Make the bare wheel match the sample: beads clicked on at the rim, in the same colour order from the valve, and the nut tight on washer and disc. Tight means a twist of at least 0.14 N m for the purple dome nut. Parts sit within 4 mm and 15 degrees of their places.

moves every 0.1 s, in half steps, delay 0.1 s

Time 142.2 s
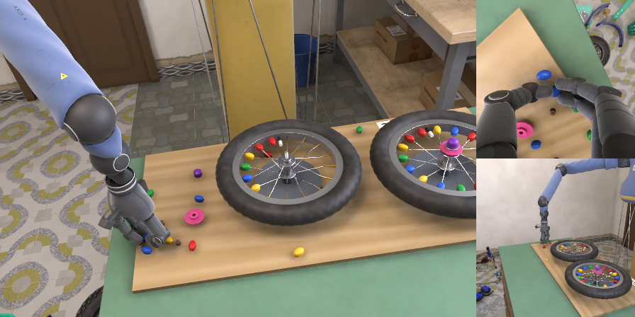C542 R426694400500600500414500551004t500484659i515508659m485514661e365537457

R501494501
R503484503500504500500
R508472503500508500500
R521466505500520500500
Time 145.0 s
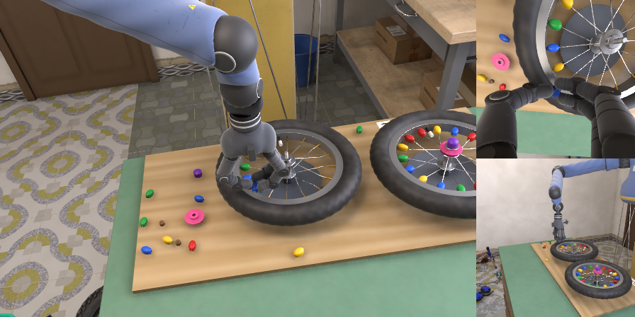C542 R492670413500600503599499516003t500485659i515507658m485514661e397545441

R527504508500526497500
R513502505499514499500
R506498503
hold
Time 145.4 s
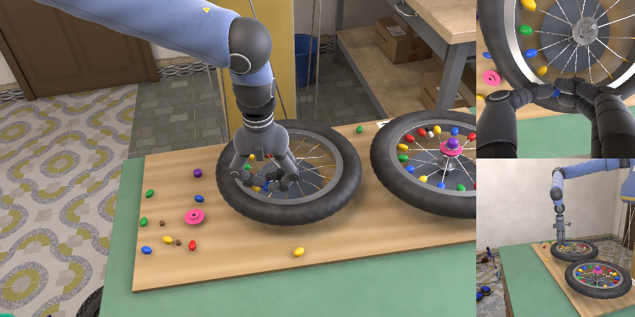C542 R499671415502600503600499491003t500485659i515507658m485514661e400548440

hold
R504506507498500504500
R505514512498500507500
R505518512498498507500e524502491
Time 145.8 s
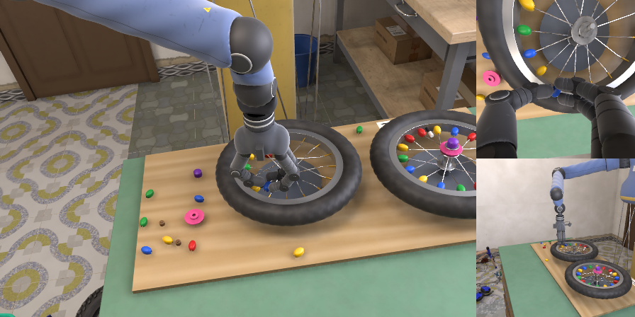C542 R499672415501600502600499491003t500485659i515507658m485514661e401548440

R502516509e523492490
R503514506500500503500e517492492
R500512503e513490493
R501510501
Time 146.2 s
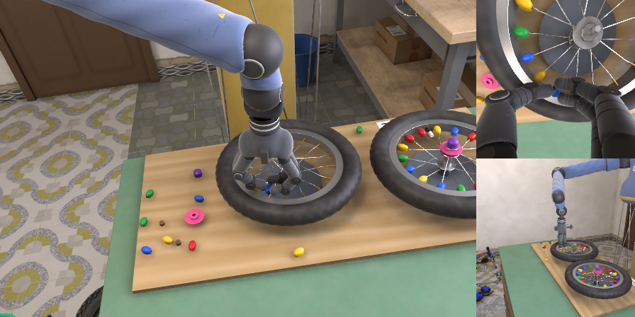C542 R500676416497600502600503491003t500485659i515507658m485514661e405547438

R501510501
hold
hold
hold
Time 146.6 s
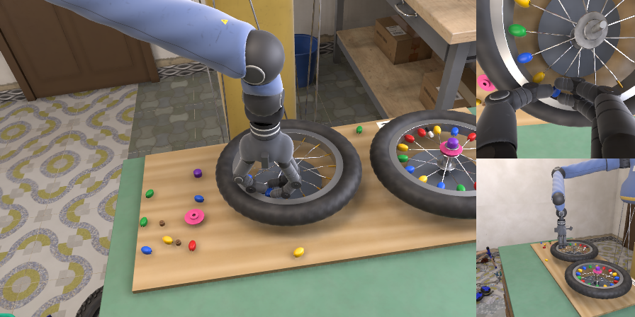C542 R499678416497600502600503491003t500485659i515507658m485514661e406547438

Rt500502499m500496498
Rt500500499m500499500
Rt500498500i500502500m500502500
Rt500497500i500503500m500503500
Rt500496500i500505500m500505500
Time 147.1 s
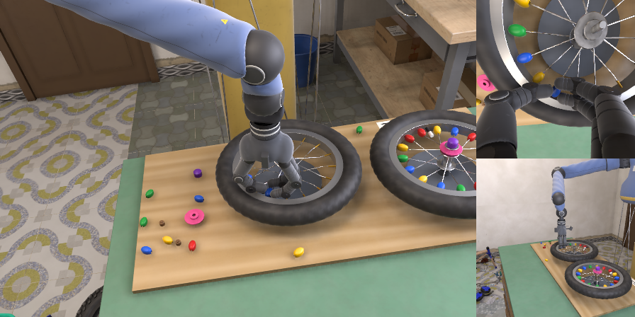C542 R499678416497600502600503491004t500484659i515507658m485514661e406547438

Rt500496500i500508501m500504500
Rt500496500i500507501m500502499
Ri500506502m500500499
hold
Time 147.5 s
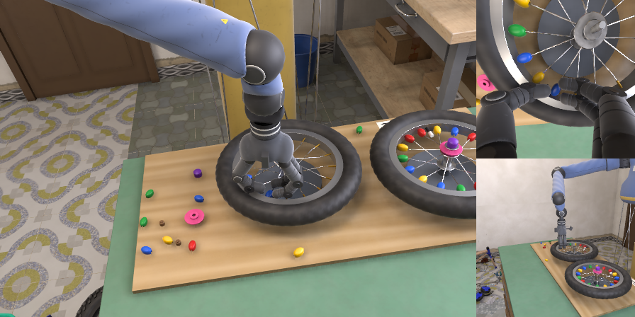C542 R500678416497600502600503491014t500480658i515515659m485519661e406547438

hold
R501494504500504500500
R503488506502512496500
R504486507505518493500t500501500
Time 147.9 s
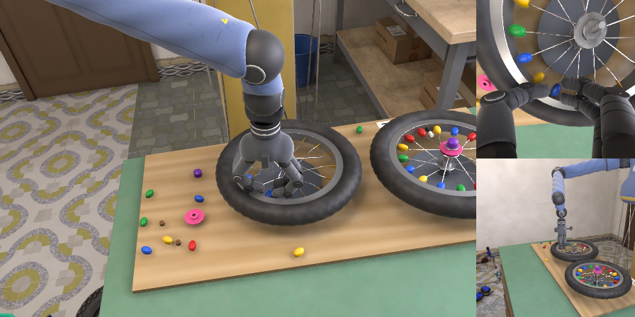C542 R499678416497600502599503490017t500479658i515518660m485519660e406547438

R504490507506518492500t500502500
R504494507505514493500
hold
R503496503500502500500
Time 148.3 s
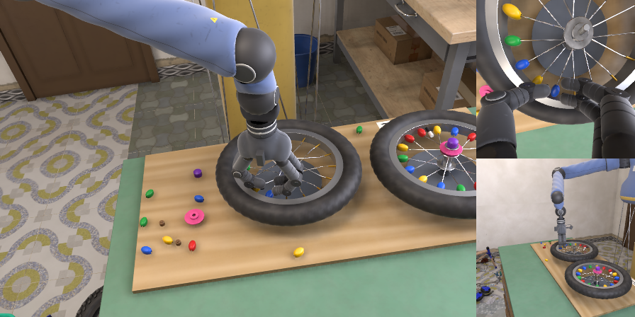C542 R500676417502600505598499478016t500480659i515518660m485519660e402548440

hold
Rt500505500i500495500m500495500
hold
Ri500495500m500495500
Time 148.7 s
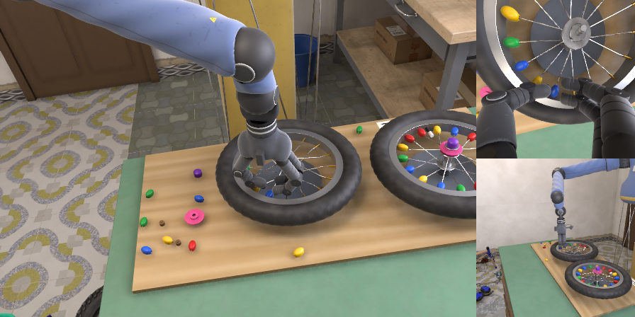C542 R500676418503600505597499477015t500481659i515518660m485518660e402548440

Rt500504500i500495500m500494500
Ri500495500m500494500
Rt500504500i500495500m500494500
Rt500504500i500496500
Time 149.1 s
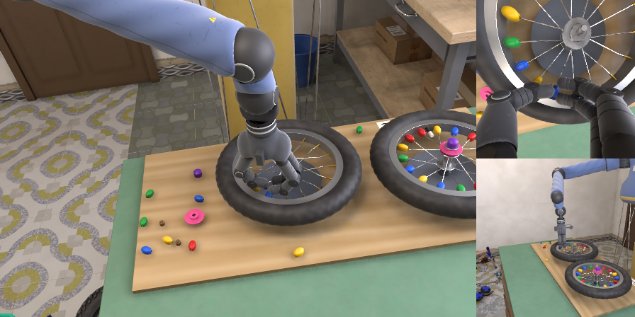C542 R500676418503600505597499478001t500487659i515510660m485510661e402548440

Rt500504500
R501502501t500501499i500498499m500498499
R501510501t500502498i500497498m500497498
R501516504t500503498i500496498m500496498
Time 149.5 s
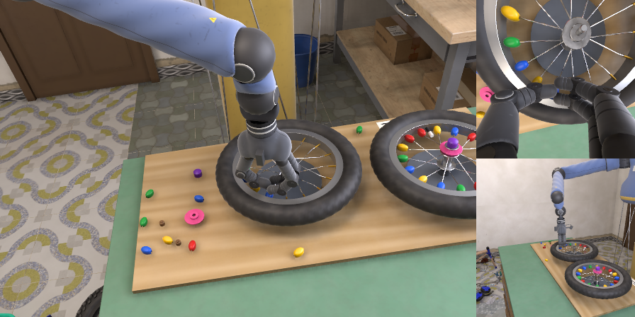C542 R500677417503600505597499478000t500491659i515507660m485507660e402548440

R501518504t500504498
R500516503
R498516504
R498516504
